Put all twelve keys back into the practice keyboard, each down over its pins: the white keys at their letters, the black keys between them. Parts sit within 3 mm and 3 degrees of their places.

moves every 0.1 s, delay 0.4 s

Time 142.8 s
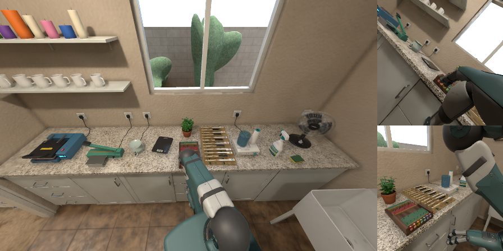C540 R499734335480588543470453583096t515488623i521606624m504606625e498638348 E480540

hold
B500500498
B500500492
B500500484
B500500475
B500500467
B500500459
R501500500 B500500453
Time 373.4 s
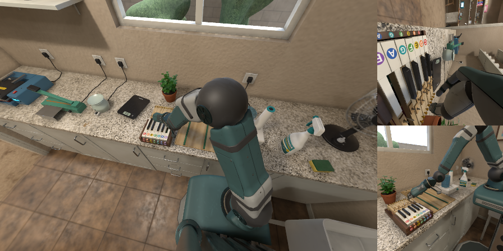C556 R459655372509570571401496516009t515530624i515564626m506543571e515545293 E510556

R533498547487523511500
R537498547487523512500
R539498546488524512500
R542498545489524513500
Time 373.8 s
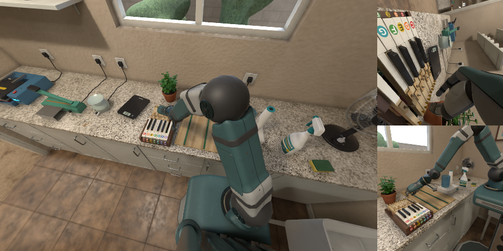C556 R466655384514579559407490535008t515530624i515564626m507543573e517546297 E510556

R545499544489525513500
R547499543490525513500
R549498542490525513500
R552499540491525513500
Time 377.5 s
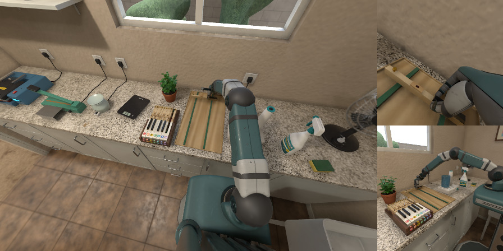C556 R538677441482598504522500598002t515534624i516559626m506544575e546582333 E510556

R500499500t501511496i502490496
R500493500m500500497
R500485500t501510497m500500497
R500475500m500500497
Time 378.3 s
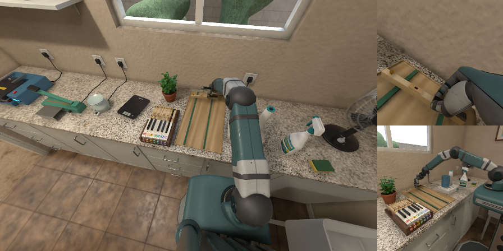C556 R538673441482598504522500598000t515535624i517556625m506544570e546580332 E510556

hold
Rm500500497
hold
R500500498
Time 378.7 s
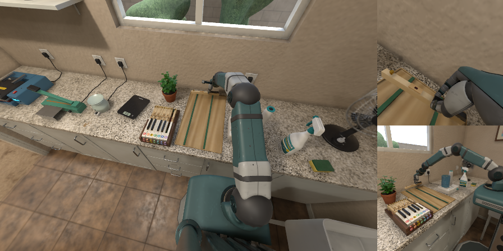C556 R538663441482598504522500598000t515535624i517556625m507544567e546575330 E510556

R499500491500501501500m500501498
R497500482
R494499467501500501500
R492499453501500501500
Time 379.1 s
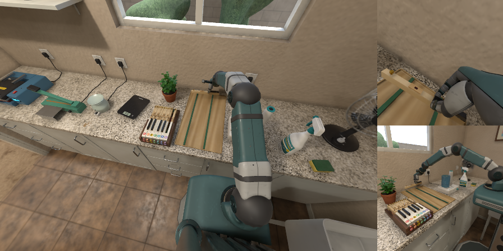C556 R538662441482598504522500598000t515535624i517556625m507544564e546574329 E510556

R492499443500500502500
R492500439500501502500
R493501437
R493500437500500502500
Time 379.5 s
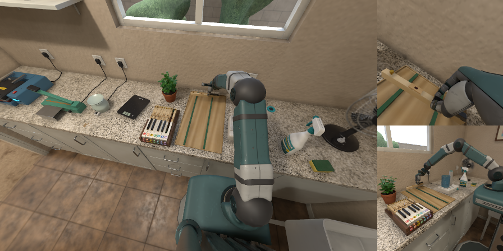C556 R536662431481598505523499597001t515535624i517556625m507545562e545567325 E510556

R494500437
R494501438499501502500
R496507445499501502500
R497514454
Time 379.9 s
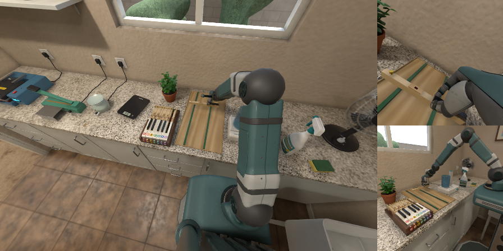C556 R534662406479598506523499597001t515535624i517556625m507545562e544552313 E510556

R498522469499500501500
R498527483
R499526493
R500520498
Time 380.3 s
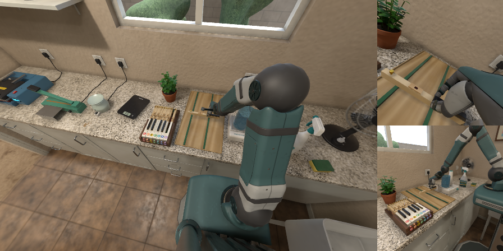C556 R532664382476597507524499597001t515535624i517556625m507545562e544542301 E510556

R500513500
R500508500t502508498i501493498
Rt500503499i500498499
Rt500499500i500501500
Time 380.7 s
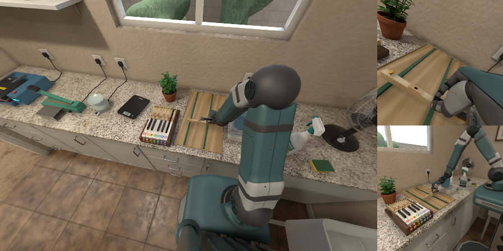C556 R531674375476597506524500597001t515535624i517556625m507545562e543544304 E510556

Rt500496500i500503500
R500500500t500496500i500503500
hold
Rt500499500i499504500m500500502
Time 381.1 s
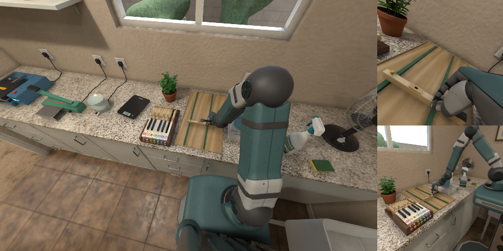C556 R531677375476597506524500597001t515535624i516557625m507545562e543547307 E510556

Rm500499507
R500498500i499503500m500499505
R500491500t500499500m500499507
R500481500m500500505
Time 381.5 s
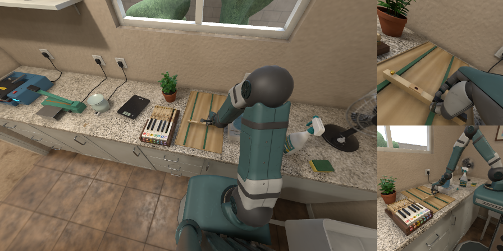C556 R531677375476597506524500597007t515531624i516560625m507545562e543547307 E510556

R500471500499497497500m500500505
R499467501496492494500
R498474502493485489500
R497484502490479485500m499500501
